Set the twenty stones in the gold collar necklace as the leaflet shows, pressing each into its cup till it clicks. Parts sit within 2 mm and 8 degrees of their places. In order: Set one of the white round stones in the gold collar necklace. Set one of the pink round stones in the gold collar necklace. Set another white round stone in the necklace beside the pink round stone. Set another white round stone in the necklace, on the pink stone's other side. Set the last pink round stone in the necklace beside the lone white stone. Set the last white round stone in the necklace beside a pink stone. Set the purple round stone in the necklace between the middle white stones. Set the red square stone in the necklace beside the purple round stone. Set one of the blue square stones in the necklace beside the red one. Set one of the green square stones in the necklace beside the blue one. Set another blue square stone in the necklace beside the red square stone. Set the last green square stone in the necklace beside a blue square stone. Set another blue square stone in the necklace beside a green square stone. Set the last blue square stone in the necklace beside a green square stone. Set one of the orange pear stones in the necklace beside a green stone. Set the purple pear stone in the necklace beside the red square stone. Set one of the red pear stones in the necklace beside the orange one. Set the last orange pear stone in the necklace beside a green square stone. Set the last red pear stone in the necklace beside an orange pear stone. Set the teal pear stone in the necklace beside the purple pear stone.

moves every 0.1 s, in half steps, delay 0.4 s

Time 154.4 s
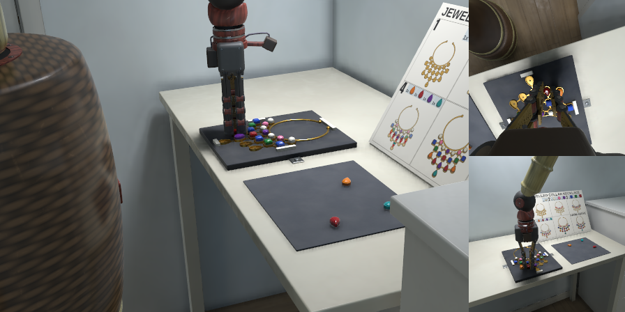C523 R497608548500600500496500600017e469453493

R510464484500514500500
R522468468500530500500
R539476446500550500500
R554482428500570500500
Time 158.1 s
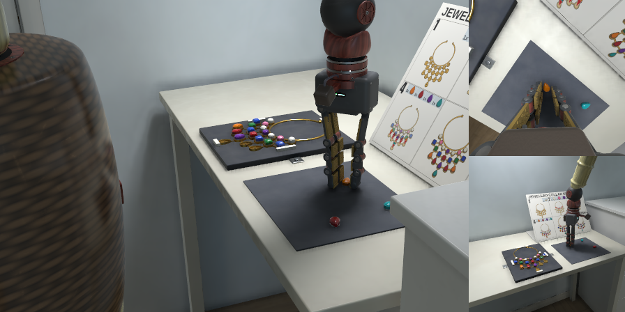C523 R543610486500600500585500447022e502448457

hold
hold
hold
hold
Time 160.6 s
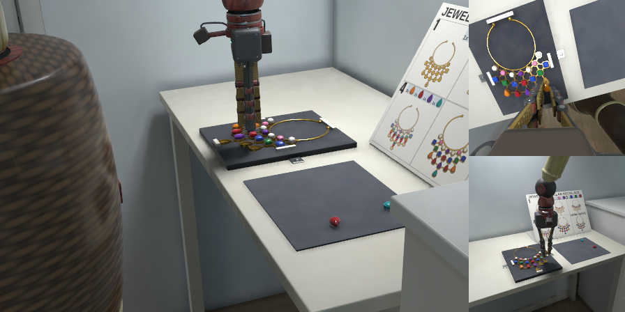C523 R504597527500600499504499400014e474438480

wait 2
R499512498
R499528498
R499534498
R499526498
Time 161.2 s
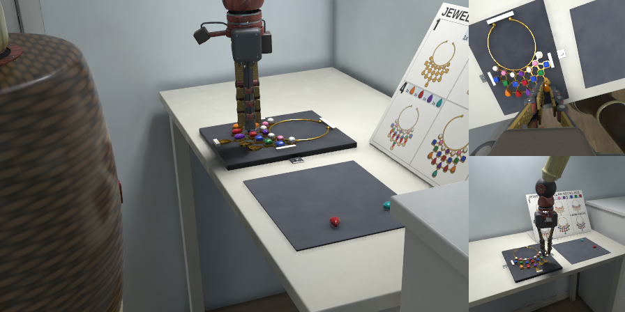C523 R504597527500600500504500400014e474438480

R499518498
R499516496
R499512496
R499508498
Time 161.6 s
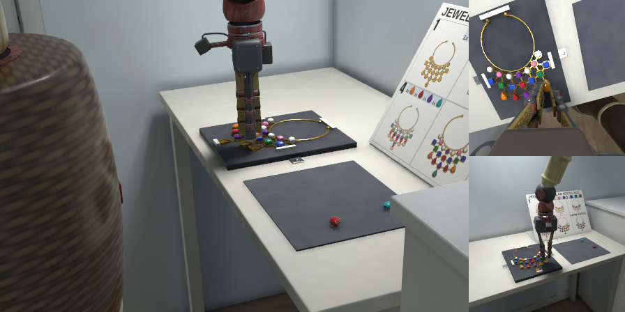C523 R505604527500600500504500400014e475443482

R499504498
R499504498
hold
hold
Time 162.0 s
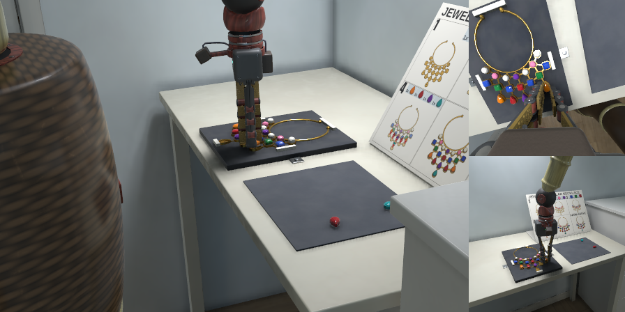C523 R504607527500600500504500400014e476445483

R499508498
R499514498
R499516498
R499514498
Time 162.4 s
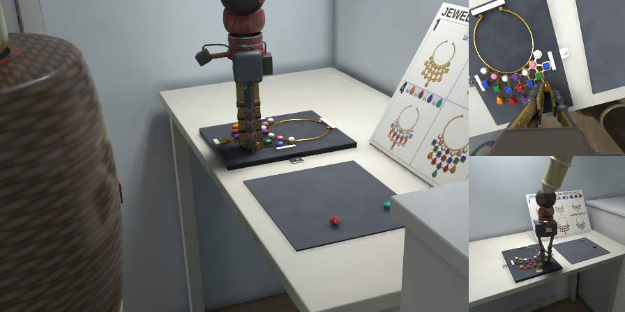C523 R504608527500600500504500400014e476446483

hold
hold
R499506498
R499500498500500500510
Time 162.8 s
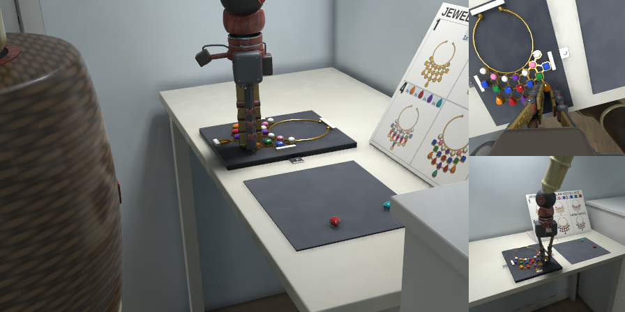C523 R504608527500600500504500400014e476447484

R499498498500500500507
hold
hold
hold
hold
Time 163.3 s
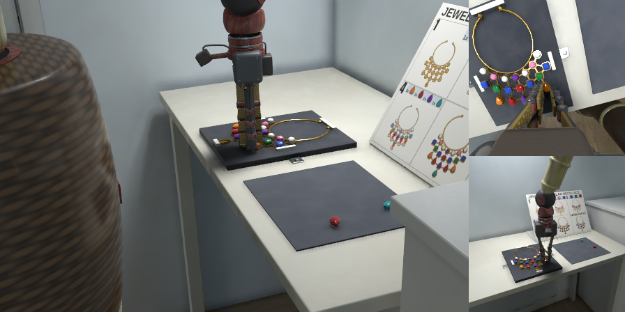C523 R504608527500600499504499400014e476446484

R499494496
R499482496
R499468494
R506464483500508500500
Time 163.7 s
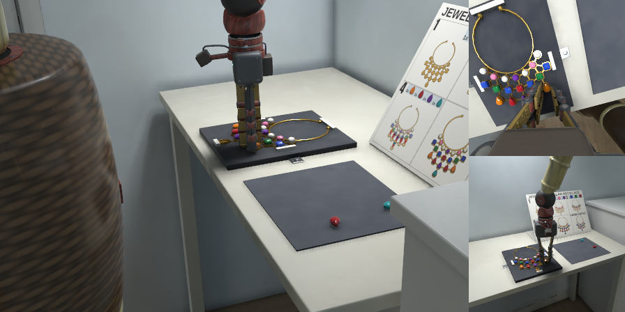C523 R504608527500600500504500400021e476446484

R513468464500520500500
R525478436500536500500
R535482414500546500500
R541488397500556502500
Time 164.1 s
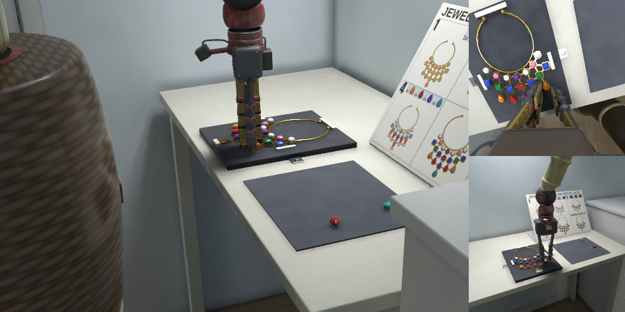C523 R505604526500600500502500400021e475442482

R544492389500562500500
R546498383500566500500
R546498381500566500500
R544498381500566500500
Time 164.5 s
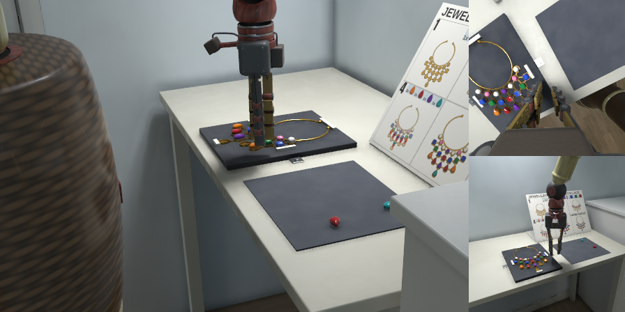C523 R513600507499600500466500406021e481437473

R546498383498564500500
R546504383498564500500
R545506385498564500500
R541510397498558500500
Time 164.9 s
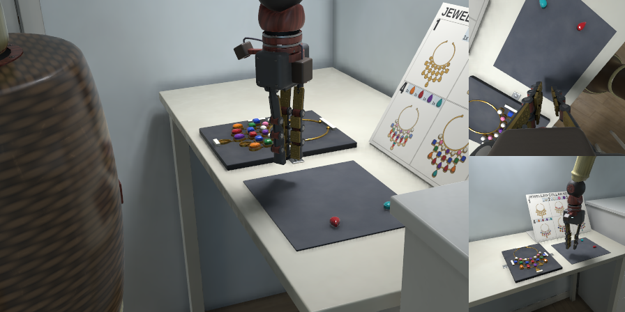C523 R521600487499600501431500428021e490433459

R535512412498548500500
R523512436498534500500
R515508460499522498500
R506504481499510498500
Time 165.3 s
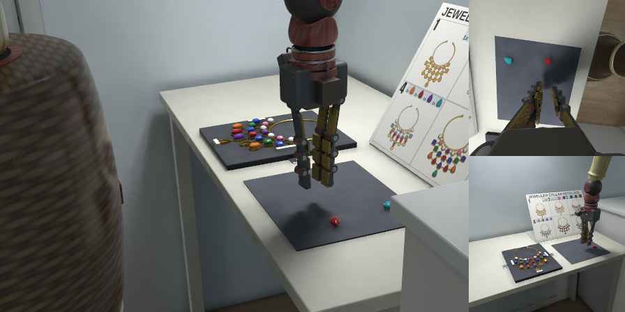C523 R530602464499600501407500464021e498433445

R501500494
hold
hold
hold
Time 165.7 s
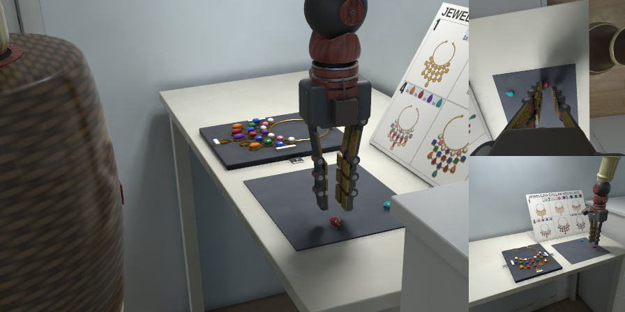C523 R534604455500600501402500482021e502435440

R500496498500500500500
R500502498500496500500
R499512498500490500500
R497522495500488500500
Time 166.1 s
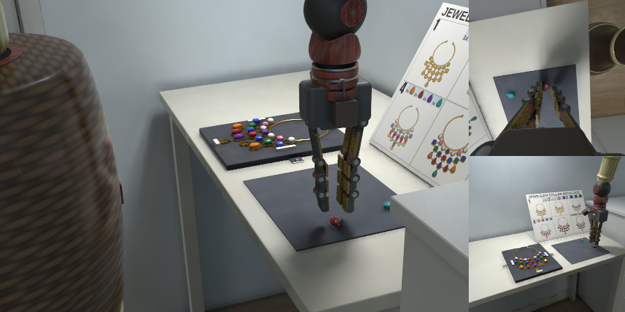C523 R534604455500600500402500482021e502435440

R499524498500492500500
R499518498
R499510498
R499504498
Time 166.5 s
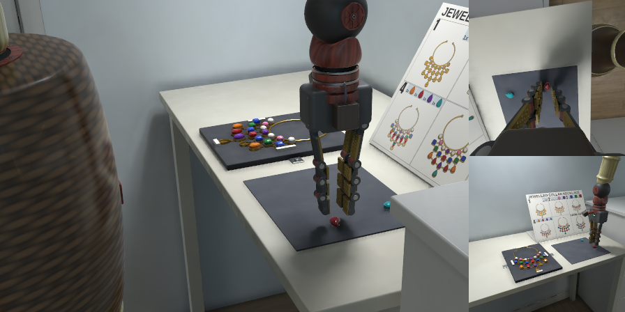C523 R534607455500600500403500477021e503438440

hold
hold
R500496498500500500479
hold
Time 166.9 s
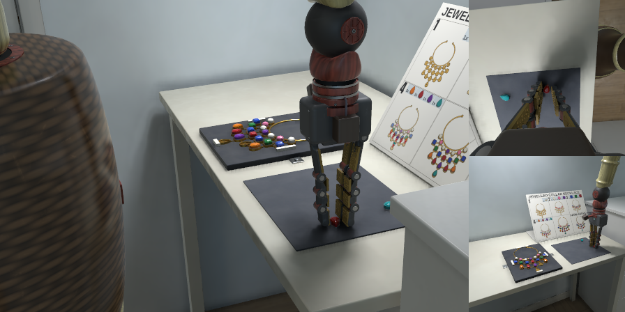C523 R534610454500600500403500475021e504441441

hold
hold
hold
hold
hold
